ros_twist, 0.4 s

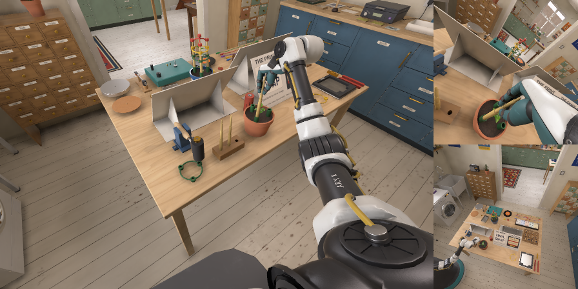R 581 -509 254, 5 4 -100, 100 5 5, 2, tips 14 38 125, 24 54 126, 7 55 125, -10 42 58, -22 41 53. Base. Head -27 47. Camera 74 -42 671, 59 -31 -74, -45 -89 1

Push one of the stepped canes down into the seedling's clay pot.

twist: {linear: {x: 0.002, y: -0.002, z: -0.054}, angular: {x: 0.01, y: 0.02, z: 0.00}}
gripper: {position: 0.000}
thumb: {thumb_x: 0.000, thumb_y: 0.000, thumb_z: 0.000}
index: {index_x: 0.000, index_y: 0.000, index_z: 0.000}
middle: {middle_x: 0.000, middle_y: 0.000, middle_z: 0.000}
ring: {ring_x: 0.000, ring_y: 0.000, ring_z: 0.000}
little: {little_x: 0.000, little_y: 0.000, little_z: 0.000}
cmd_vel: {linear: {x: 0.000, y: 0.000}, angular: {z: 0.000}}
head: {pan: 0.00, tilt: 0.00}
